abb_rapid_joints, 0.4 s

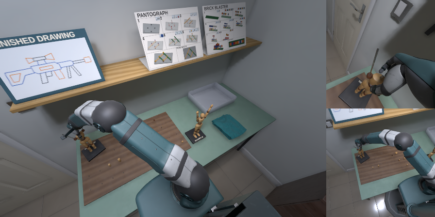R joints -35 52 77 13 11, 627 430 262, -4 11 -99, 90 45 1, 28, tips 15 17 125, 15 76 125, 6 43 74. Torso joints 755. Base. Head -28 47. Camera 11 136 947, 61 -32 -73, -46 -89 0
MoveAbsJ [-35.4,51.8,77.0,12.9,11.3], vmax, fine, tool0;
g_MoveTo 28.0;
Set_thumb [15.0,16.8,124.6];
Set_index [15.0,76.2,125.2];
Set_middle [6.5,43.4,74.1];
Set_torso [755.2];
Set_base [0.0,0.0,0.0];
Set_head [-27.5,46.8];

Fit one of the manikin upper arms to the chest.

MoveAbsJ [-35.8,42.2,90.3,8.6,13.5], vmax, fine, tool0;
Set_thumb [15.0,16.4,124.6];
Set_index [15.0,76.6,125.2];
Set_middle [6.5,43.7,73.7];
